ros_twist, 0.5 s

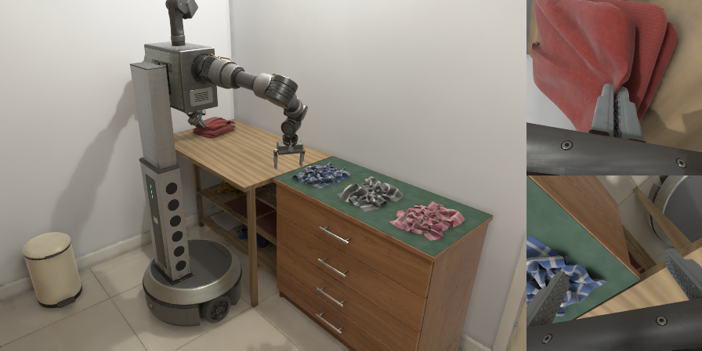R 310 -469 918, 10 18 -98, -88 47 0, 110. L 434 495 857, 62 17 -76, -74 -21 -64, 4. Base. Camera -889 -1782 1670, 57 71 -41, 78 -63 -2

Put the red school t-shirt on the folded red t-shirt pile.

right_twist: {linear: {x: 0.000, y: 0.000, z: 0.000}, angular: {x: 0.00, y: 0.00, z: 0.00}}
right_gripper: {position: 0.110}
left_twist: {linear: {x: -0.011, y: -0.008, z: -0.008}, angular: {x: -0.01, y: 0.00, z: 0.01}}
left_gripper: {position: 0.002}
cmd_vel: {linear: {x: 0.000, y: 0.000}, angular: {z: 0.000}}
